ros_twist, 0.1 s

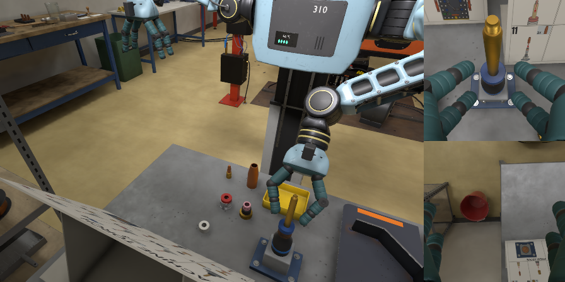R 365 -370 347, 0 0 -100, 0 100 0, 112, tips 19 -66 131, 19 66 131, -19 66 131, -19 -66 131. L 570 122 154, 71 0 -71, 0 -100 0, 38, tips 18 27 131, 19 -27 131, -19 -27 131, -19 27 131. Base. Camera 914 136 554, -71 -39 -59, -48 88 0

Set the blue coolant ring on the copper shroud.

right_twist: {linear: {x: 0.002, y: -0.005, z: -0.002}, angular: {x: 0.00, y: 0.00, z: 0.00}}
right_gripper: {position: 0.112}
right_thumb: {thumb_x: 0.000, thumb_y: 0.000, thumb_z: 0.000}
right_index: {index_x: 0.000, index_y: 0.000, index_z: 0.000}
right_middle: {middle_x: 0.000, middle_y: 0.000, middle_z: 0.000}
right_ring: {ring_x: 0.000, ring_y: 0.000, ring_z: 0.000}
left_twist: {linear: {x: 0.069, y: -0.002, z: -0.001}, angular: {x: 0.00, y: 0.06, z: -0.05}}
left_gripper: {position: 0.038}
left_thumb: {thumb_x: 0.000, thumb_y: 0.000, thumb_z: 0.000}
left_index: {index_x: 0.000, index_y: 0.000, index_z: 0.000}
left_middle: {middle_x: 0.000, middle_y: 0.000, middle_z: 0.000}
left_ring: {ring_x: 0.000, ring_y: 0.000, ring_z: 0.000}
cmd_vel: {linear: {x: 0.000, y: 0.000}, angular: {z: 0.00}}
